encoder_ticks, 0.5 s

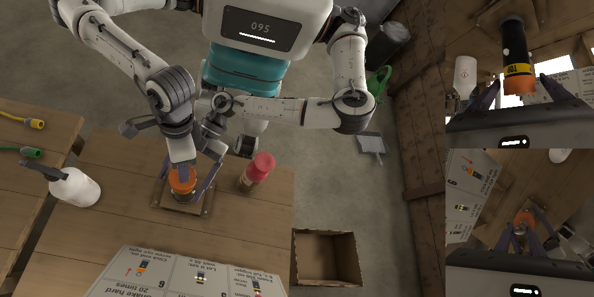R joints 109 31 -95 90 100 -85 -58, 531 -114 277, 19 9 -98, -87 -44 -21, 37. L joints 96 2 -111 101 29 -69 103, 548 -121 185, 80 -29 -53, 34 94 0, 110. Torso joints 343. Base. Camera 712 -51 845, -42 4 -91, -18 97 13
3292,2399,966,3069,3185,1082,1389,37,3138,2070,784,3198,2379,1264,3217,110,343,0,0,2048

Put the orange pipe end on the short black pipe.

3280,2404,963,3078,3175,1095,1393,0,3137,2072,784,3201,2378,1265,3217,63,343,0,0,2048
